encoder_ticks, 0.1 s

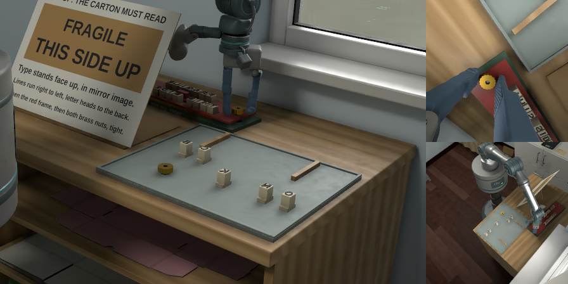R joints -4 69 67 0 44 -49, 715 53 41, 0 0 -100, -80 60 0, 36. Torso joints 349. Base. Camera -241 -1151 576, 56 74 -37, 81 -58 6
1998,2833,2809,2047,2548,1495,36,349,0,0,2048

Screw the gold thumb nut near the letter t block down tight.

2005,2832,2814,2047,2544,1186,36,349,0,0,2048
